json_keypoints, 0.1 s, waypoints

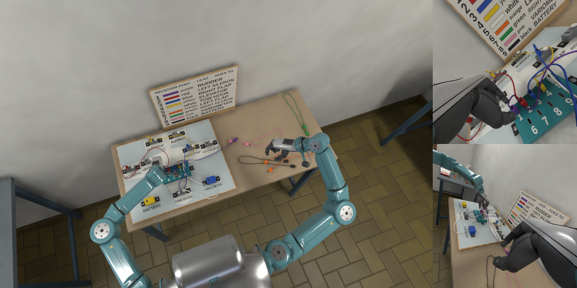R 472 -391 243, -3 31 -95, 75 63 18, 15, tips 15 25 125, 15 68 126, 7 43 74. L 638 103 75, 0 0 -100, -100 -2 0, 12, tips 15 -28 124, 15 -67 125, 6 -42 72. Base. Camera 97 -28 1356, 41 -12 -90, -32 -95 -2
{"right": {"points": [475.8, -428.3, 356.9, 458.7, -402.1, 239.7, 485.1, -379.9, 246.1], "thumb": [15.1, 25.4, 124.6], "index": [15.5, 67.7, 125.6], "middle": [6.7, 43.2, 74.0]}, "left": {"points": [638.1, 103.1, 194.6, 621.8, 102.6, 74.6, 653.8, 103.2, 74.6], "thumb": [14.8, -27.5, 124.1], "index": [15.1, -66.6, 125.3], "middle": [6.4, -42.5, 71.5]}, "base": [0.0, 0.0, 0.000]}

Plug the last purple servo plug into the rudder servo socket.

{"right": {"points": [476.3, -426.8, 356.1, 459.2, -401.6, 238.7, 485.9, -378.9, 245.0], "thumb": [15.5, 24.8, 124.4], "index": [14.8, 67.3, 125.5], "middle": [6.6, 43.2, 74.1]}, "left": {"points": [639.7, 103.1, 214.6, 620.5, 102.6, 94.9, 655.1, 103.2, 94.3], "thumb": [14.9, -26.0, 124.1], "index": [14.6, -67.9, 125.3], "middle": [6.3, -43.2, 73.5]}, "base": [0.1, 0.6, 0.000]}
